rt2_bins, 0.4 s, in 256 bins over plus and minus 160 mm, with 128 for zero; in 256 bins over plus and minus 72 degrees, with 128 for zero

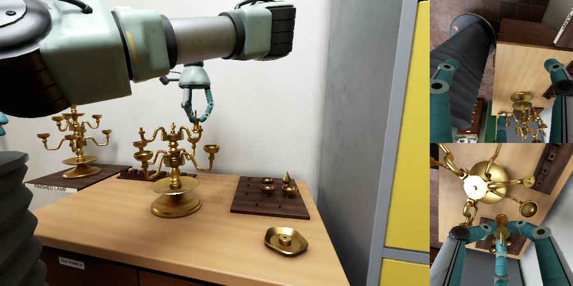R 389 -476 1164, 1 0 -100, 71 -71 0, 19, tips 0 -16 145, 16 9 145, -16 9 145. L 429 73 1153, -14 -28 -95, 99 4 -16, 142, tips 0 82 147, 71 -41 147, -71 -41 147. Base. Camera -235 -348 1198, 94 -28 -18, -29 -96 -2

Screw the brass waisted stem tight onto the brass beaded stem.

0 115 165 135 127 128 152 248 128 128 128 128 128 128 128 128 128 128 128 128 128 128 128 0 128 128 128 128 128 128 128 128 128 128 128 128
